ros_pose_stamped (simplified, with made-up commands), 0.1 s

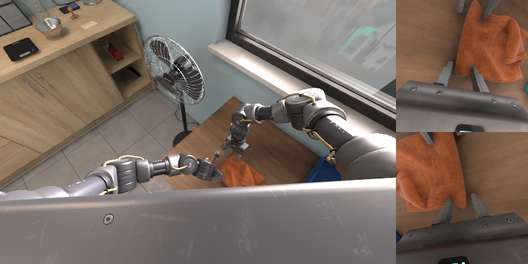R 409 -219 25, -27 -1 -96, 73 65 -21, 43. L 320 -123 24, 13 -43 -89, -73 -65 21, 42. Base. Camera 115 -4 855, 48 -3 -88, -6 -100 0
right_pose: {position: {x: 0.4090, y: -0.2185, z: 0.0248}, orientation: {x: -0.415, y: -0.899, z: 0.062, w: 0.122}}
right_gripper: {position: 0.0428}
left_pose: {position: {x: 0.3197, y: -0.1229, z: 0.0243}, orientation: {x: 0.897, y: -0.376, z: 0.147, w: 0.178}}
left_gripper: {position: 0.0424}
base: {forward: 0.0000, left: 0.0000, turn_left: 0.000}

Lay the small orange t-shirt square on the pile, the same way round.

right_pose: {position: {x: 0.4081, y: -0.2185, z: 0.0225}, orientation: {x: -0.415, y: -0.899, z: 0.062, w: 0.122}}
left_pose: {position: {x: 0.3197, y: -0.1240, z: 0.0226}, orientation: {x: 0.897, y: -0.376, z: 0.147, w: 0.178}}
